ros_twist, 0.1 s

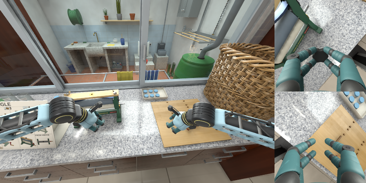R 415 -202 162, 39 14 -91, 72 -66 21, 22, tips 18 -19 131, 19 19 131, -19 19 131, -19 -19 131. L 415 205 191, 37 -16 -91, -74 -65 -19, 15, tips 20 15 129, 19 -16 130, -19 -17 131, -19 18 131. Base. Camera 139 2 633, 76 -1 -65, -2 -100 0

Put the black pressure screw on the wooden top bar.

right_twist: {linear: {x: -0.005, y: -0.003, z: 0.001}, angular: {x: 0.00, y: 0.00, z: 0.00}}
right_gripper: {position: 0.022}
right_thumb: {thumb_x: 0.000, thumb_y: 0.000, thumb_z: 0.000}
right_index: {index_x: 0.000, index_y: 0.000, index_z: 0.000}
right_middle: {middle_x: 0.000, middle_y: 0.000, middle_z: 0.000}
right_ring: {ring_x: 0.000, ring_y: 0.000, ring_z: 0.000}
left_twist: {linear: {x: -0.005, y: -0.003, z: 0.002}, angular: {x: 0.00, y: 0.00, z: 0.00}}
left_gripper: {position: 0.000}
left_thumb: {thumb_x: -0.011, thumb_y: 0.001, thumb_z: 0.011}
left_index: {index_x: 0.000, index_y: 0.000, index_z: 0.000}
left_middle: {middle_x: 0.000, middle_y: 0.000, middle_z: 0.000}
left_ring: {ring_x: 0.000, ring_y: 0.000, ring_z: 0.000}
cmd_vel: {linear: {x: -0.036, y: 0.186}, angular: {z: 0.20}}
